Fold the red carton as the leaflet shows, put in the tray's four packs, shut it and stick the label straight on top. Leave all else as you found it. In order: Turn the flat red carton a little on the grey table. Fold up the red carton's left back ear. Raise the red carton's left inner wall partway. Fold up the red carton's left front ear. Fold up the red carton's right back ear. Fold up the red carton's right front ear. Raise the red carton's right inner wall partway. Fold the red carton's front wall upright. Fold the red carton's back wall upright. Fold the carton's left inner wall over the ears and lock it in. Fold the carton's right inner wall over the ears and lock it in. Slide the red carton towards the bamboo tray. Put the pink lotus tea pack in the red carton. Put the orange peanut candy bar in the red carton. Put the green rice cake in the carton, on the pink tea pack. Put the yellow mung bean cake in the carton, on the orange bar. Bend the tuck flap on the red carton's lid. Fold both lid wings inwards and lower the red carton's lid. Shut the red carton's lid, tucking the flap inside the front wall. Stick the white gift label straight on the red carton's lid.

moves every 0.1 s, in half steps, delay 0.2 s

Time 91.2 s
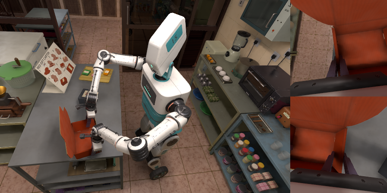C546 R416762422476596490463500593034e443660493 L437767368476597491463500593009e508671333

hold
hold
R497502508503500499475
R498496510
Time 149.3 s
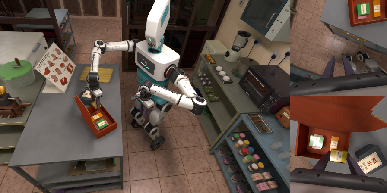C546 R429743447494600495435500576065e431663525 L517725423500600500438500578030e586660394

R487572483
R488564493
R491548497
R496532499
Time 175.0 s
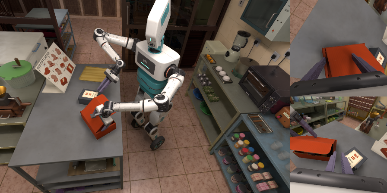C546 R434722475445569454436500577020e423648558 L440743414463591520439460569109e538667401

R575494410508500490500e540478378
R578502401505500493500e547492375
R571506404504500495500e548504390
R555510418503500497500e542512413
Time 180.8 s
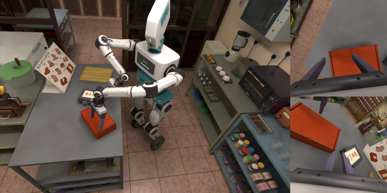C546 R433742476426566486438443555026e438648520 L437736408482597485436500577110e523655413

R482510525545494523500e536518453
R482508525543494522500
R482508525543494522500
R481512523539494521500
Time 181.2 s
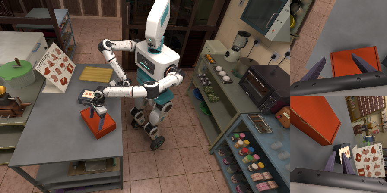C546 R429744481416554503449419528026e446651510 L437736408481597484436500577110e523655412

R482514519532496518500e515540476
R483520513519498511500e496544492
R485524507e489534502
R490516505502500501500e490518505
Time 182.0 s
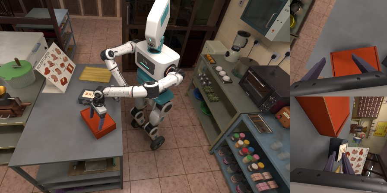C546 R424749486409540512460409505026e448662505 L437736408481597484436500577110e523655412

hold
hold
R502498501
hold
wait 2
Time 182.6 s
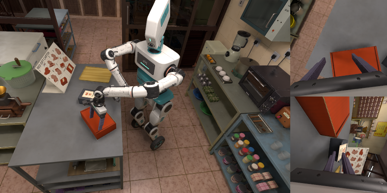C546 R424749486409541512460409505026e448662505 L437736408481597484436500577110e523655412

R489500502 L500500500500500500460
R475502504 L500500500500500500460
R469504504 L500500500500500500460
R471502504
R482500502 L500500500500500500460
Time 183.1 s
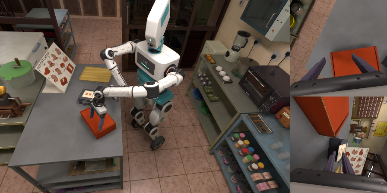C546 R420749487409541512460409505026e446661507 L437736408481597484436500577101e523655412

L500500500500500500460
hold
hold
hold
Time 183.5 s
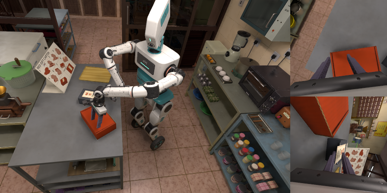C546 R417749487409541512460409505026e445661508 L437736408481597484436500577040e523655412

hold
R500502500500500500474
hold
hold
hold
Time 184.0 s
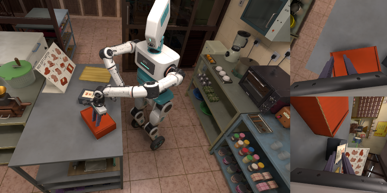C546 R417749487409541512460409505026e445661508 L437736408481597484436500577039e523655412

hold
hold
R504510501
R504506501
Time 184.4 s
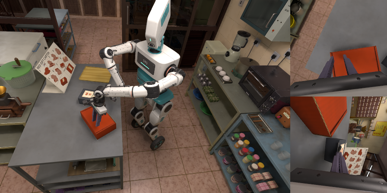C546 R417748487409539512462408505000e445661508 L437736408481597484436500577039e523655412

R502504501
hold
R504502499
hold
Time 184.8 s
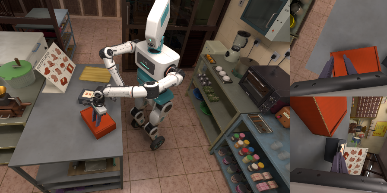C546 R417748487409539512461408505000e445660508 L437736408481597484436500577039e523655412

R504492499
R504474499
R504456499
R497448501e498452516
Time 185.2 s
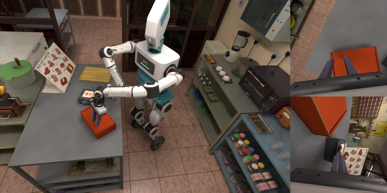C546 R417745487409540512460408505000e444658509 L437736408481597484436500577039e523655412

R494442500500498500500e500448519
R491438495e497446525
R496446482500492500500e501454520
R505464462500480500500e507468509
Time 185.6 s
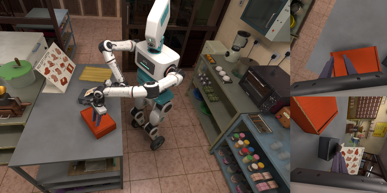C546 R416733486409541510460409505000e444647513 L437736408481597484436500577039e523655412

R517482440500472500500e515480495
R527494427500466500500e520490486
R531500420499462502500e521494484
R532502418499460502500e518496485
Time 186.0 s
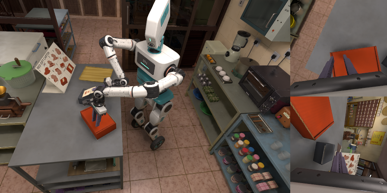C546 R420727475409541493459409497000e447642513 L437736408481597484436500577039e523655412

R531502420500460500500e504502495
R531502420500462500500e491512501
R532502422500462500500e483518507
R531502420498462499500e477520511
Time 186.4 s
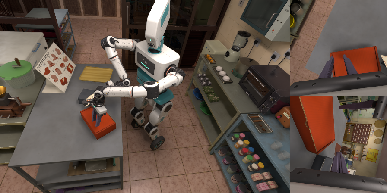C546 R426728457415541467462409485000e448643511 L437736408481597484436500577039e523655412

R528502427498464499500e479518511
R524504440500470500500e479520511
R518508457500478500500e480522510
R510510474500486500500e482522508
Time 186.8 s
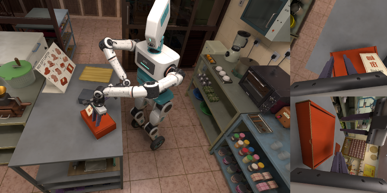C546 R433728441426541446467409476000e444647513 L437736408481597484436500577039e523655412

R505512485500492500500e485520507
R502512494e488524504
R500512500e490520503
R500506500498500499500
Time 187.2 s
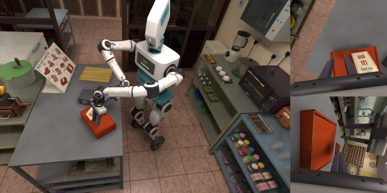C546 R434731438430541442469409473000e441652514 L437736408481597484436500577039e523655412

hold
hold
R502506501 L479502524
R504514501 L459504549
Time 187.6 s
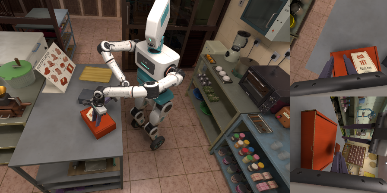C546 R434732438430541441469409474000e440653514 L437736408481597484436500577039e523655412

R503516503500502500500 L450506561
R503516503 L452504557e452508551
R509522505e494528498 L458508551
R512526509e489540502 L463512544
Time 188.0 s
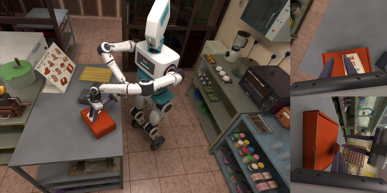C546 R435735438430541442468409474000e441656513 L428737419482597485436500577039e513657422

R511530510e491538501 L473522533
R511532510 L482530519
R510532508 L491534507
R505528504e498532499 L497538501
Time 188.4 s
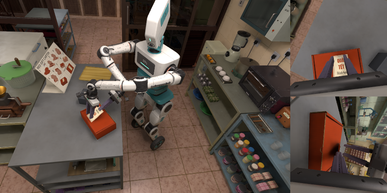C546 R437741440430541442468409474000e439664513 L421741427482597484436500577039e507661429

R502522501e494532504 L500532500
R501518503e494528504 L500526500
R502510501e497516503 L500520500
L500518500
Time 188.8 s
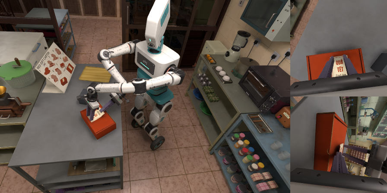C546 R438746441429541442469409474000e439670513 L421748427481597484436500577039e506665430

hold
hold
hold
R500498500500500500510
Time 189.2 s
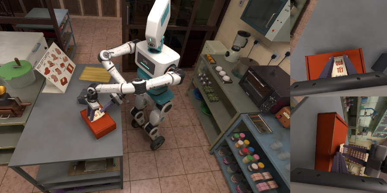C546 R438747441429540442469409474000e439671513 L421749427481597484436500577039e506666430

R498498499500500500509
R500498500
R502496501
R512492509
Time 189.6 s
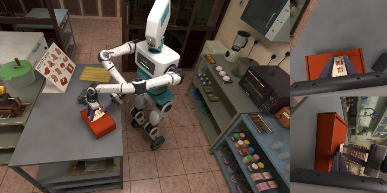C546 R438746441429540442469408474006e439671513 L421749427481597484436500577039e506666430

R521488518
R523482530
R507480534 L501512496
R484478545 L501500498
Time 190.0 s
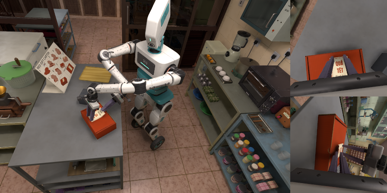C546 R442743444429540442469408474008e438670514 L421749427481597484436500577039e506666430

R467472556e469464544 L506488502
R458468563500500500500e464456557 L529484521
R459468566 L549490541
R458470568e457476582 L538504531
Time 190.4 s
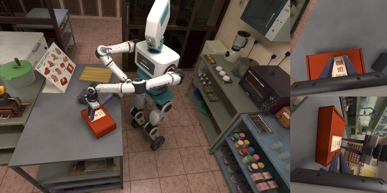C546 R436738456430541442469409474008e432663523 L424747429481597484436500577039e508663427

R461472560e455496594 L513514511
R474484537e473504563 L500518500
L500518500
L501512498
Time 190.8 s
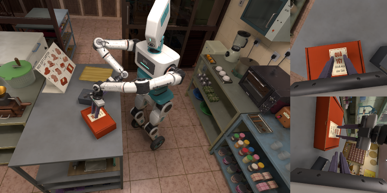C546 R428732468430541442468409474008e424660540 L428749433481597484436500577039e510661425

hold
R498502499 L501500498
L506486502
L531484526
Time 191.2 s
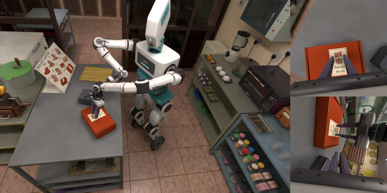C546 R428732468429541442469409474008e424660540 L428749433481597484436500577039e510661425

L554490545e520458486
L541504534e511474493
L515514512
L502520501
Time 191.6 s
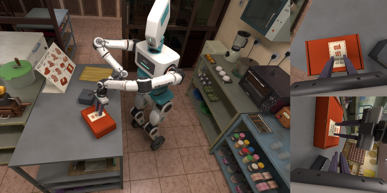C546 R429732468429541442469409474008e424660540 L436747439481597484436500577039e513655422

L500518500
L500512500
hold
R498502499
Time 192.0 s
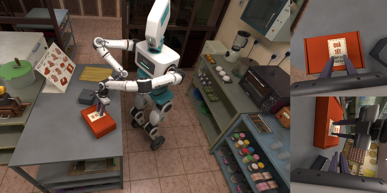C546 R429732468429540442469409474008e424660540 L437750440481597484436500577039e513656422

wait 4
R496500499
hold
R496502499
hold
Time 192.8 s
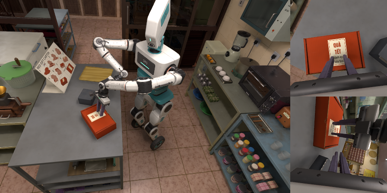C546 R428732468429541442469409474008e424660540 L437750440481597484436500577039e513656422

hold
R498498510503504486540e494500530 L502494501500500500540
R501496520507510475540e481498557 L507474498
R502492524507512469540e487492559 L522458491
R504492523507512469540 L543454486
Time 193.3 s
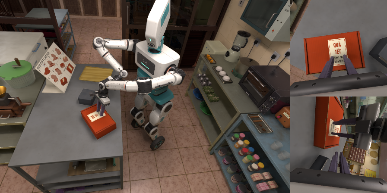C546 R428732470432549446459413473019e422660546 L437747439481597484436500577039e514654422

R503492522506510470540 L561456479
R503494522506510470500 L569458474
R502494524507512469500 L573458473
R502494524507512469500 L575458474501500498500e569464468
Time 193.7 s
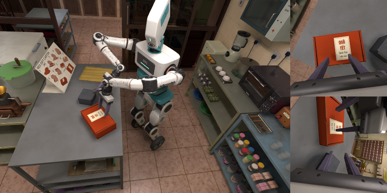C546 R428730475439564453441424473067e421656557 L447739436481597484436500577079e525646414

R502494524507512469500 L573458473e572466471
R503494522506510472500 L573458473e573472473
R502496511504506482500 L573458473e577476475
L573460473
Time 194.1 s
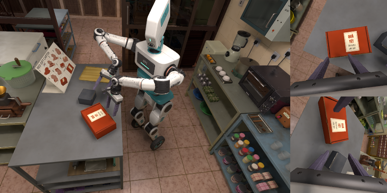C546 R429729480453579461422442476080e422653568 L463729430480597484436499577079e542639407

L573460473
L568462476
L541476485
L515492495
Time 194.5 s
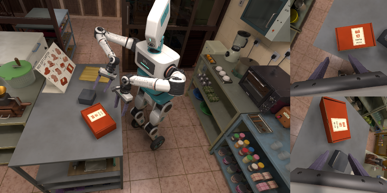C546 R429728481456582463419446477080e422653568 L479720424480597484436499577079e560636402

hold
hold
hold
hold
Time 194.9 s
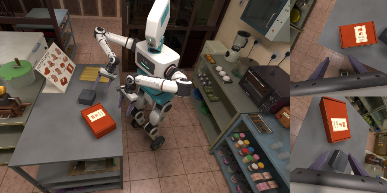C546 R429728481456582463419446477080e422653568 L483718423481597484436500577079e562636401

R502500501
hold
R502500501
hold
hold
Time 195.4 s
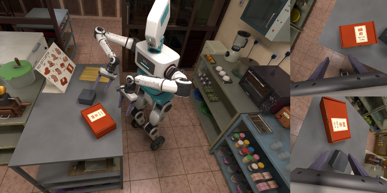C546 R430728481456582463419446477080e422653568 L483718423481597484436500577079e561636401

hold
hold
hold
hold
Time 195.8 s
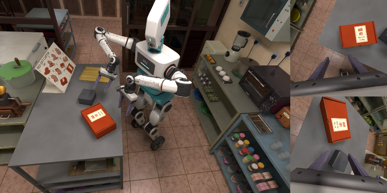C546 R430728481456582463419446477080e422653568 L483718423481597484436500577079e561636402

hold
hold
hold
hold
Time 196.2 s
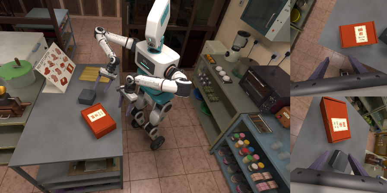C546 R430728481456582463419446477080e422653568 L483718423481597484436500577079e561636402

done
